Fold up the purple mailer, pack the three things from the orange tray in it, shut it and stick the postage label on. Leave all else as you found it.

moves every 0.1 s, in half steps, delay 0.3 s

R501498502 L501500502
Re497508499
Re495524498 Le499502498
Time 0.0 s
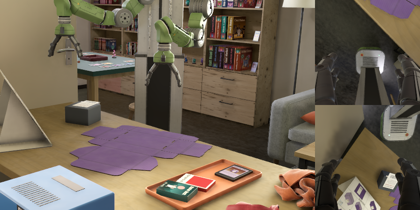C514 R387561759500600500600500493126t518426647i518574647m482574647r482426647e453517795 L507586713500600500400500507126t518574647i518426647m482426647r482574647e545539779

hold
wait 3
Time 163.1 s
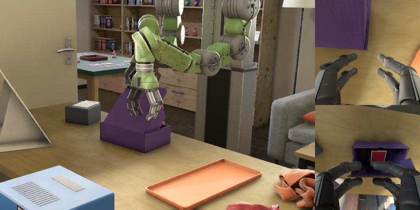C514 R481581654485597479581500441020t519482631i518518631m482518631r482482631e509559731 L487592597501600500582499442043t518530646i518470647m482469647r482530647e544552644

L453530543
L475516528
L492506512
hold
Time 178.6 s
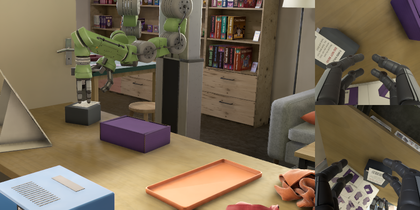C514 R427595738457584466590536475073t519451647i518540646m482541647r482459646e461573830 L423597670500600500520500402015t519516645i518485645m482485645r482515645e483550716

R507504495499470524500t500512500i500495500m500489500r500511500 L503498501501574502500
R507506495499470524500t500512500i500495500m500495500r500505500 L503498503498580501500
R506508493500468526500t500512500i500497500m500496500r500504500 L503498503498584501500
R503508492500468526500t500502499m500497499r500503499 L501498502500586500500
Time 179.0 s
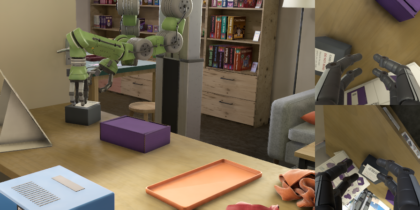C514 R428596736452576455586551495048t519462647i518526646m482527647r482473647e461573837 L421598664500600500486500401023t519520647i518481647m482480646r482520647e480547712

R503510492499468524500t500506498i500489497m500488497r500512497 L501498502500586500500
R504512490499470524500t500504500i500499500m500499500r500501500 L501498502500584500500
R504516490499470524500t500505500i500495499m500495499r500505499 L501498502500584500500
R504518490499468524500t500510498i500488496m500489496r500511496 L501498502500586500500
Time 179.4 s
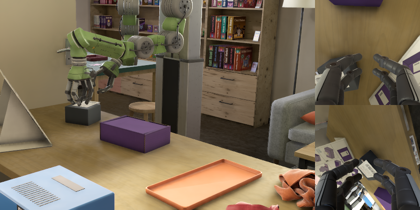C514 R429597734450567445574566514030t519475647i518521646m482521647r482480646e461573844 L421597665500600500433500426023t519520647i518481647m482480647r482520647e481545713

R502520490499468524500t500501500i500503501m500504501r500496501 L501500502500586500500
R502520488499470524500t500499501 L503498501501584502500
R501522487499470524500 L503498501501584502500
R503522486499468524500 L502498499500584500500
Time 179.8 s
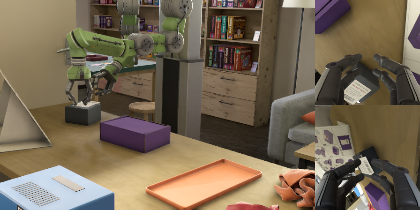C514 R429600732453559434556577529018t519481646i518514645m482513645r482487645e461573849 L421597665500600500402500479023t519520647i518481647m482480647r482520647e481542713

R501520487499468524500 L503500501500580500500
R502520488498472522500 L501498502498570501500
R501512493500482515500 L501500502500544500500
L501498502
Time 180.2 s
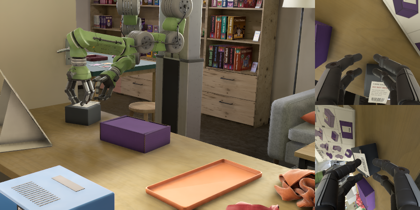C514 R429605728459551424534585539023t519480647i518519646m482519646r482481646e464573852 L421598665500600501408500539023t519520647i518481647m482480647r482520647e481539713

hold
hold
hold
hold
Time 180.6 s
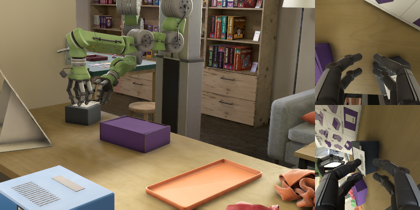C514 R429608726465547419519588543024t519480647i518519646m482520646r482480646e466573853 L421598665500600500426500567023t519520647i518481647m482480647r482520647e481538713

hold
R503498501
hold
R503500501
R503500501
hold
R500502494t500501500i500499500m500499500r500501500
R496508480t500505498i500493498m500493498r500507498
R493510473500498500500t500502500i500498500m500498500r500502500
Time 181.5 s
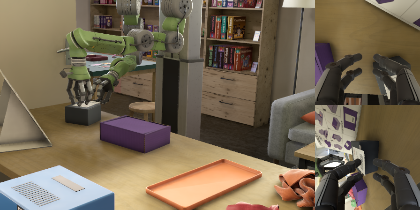C514 R430608726465547419519588543024t519480647i518519646m482520646r482480646e466573853 L421598665500600501426500567023t519520647i518481647m482480647r482520647e481538713

R490508472t500503499i500496499m500495499r500504499
R491504473t500509498i500488496m500488496r500512496
R492500475t499500500i500500501m500500501r500500501
R492498482t500505499i500492498m500493498r500508498
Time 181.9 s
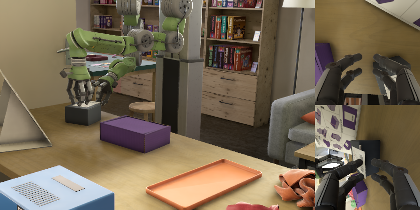C514 R428609722465547419519588543017t519483646i518516646m482516646r482484646e466575849 L421598665500600500426500567023t519520647i518481647m482480647r482520647e481538713

Rt500496502i500506503m500506503r500494503
hold
Ri500506502r500494502
hold
